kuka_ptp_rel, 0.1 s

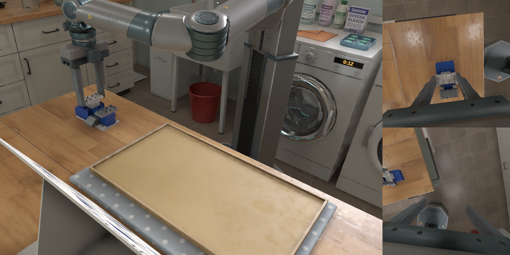R joints 99 29 -85 88 -82 99 -120, 655 -151 1113, 0 0 -100, 0 -100 0, 128. L joints 75 28 -73 79 75 -97 -15, 705 189 932, 0 0 -100, -89 -45 0, 63. Torso joints 735. Base. Camera 847 1099 1390, -40 -75 -53, -89 45 4

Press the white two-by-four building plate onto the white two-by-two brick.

L: GRIP(49.6)
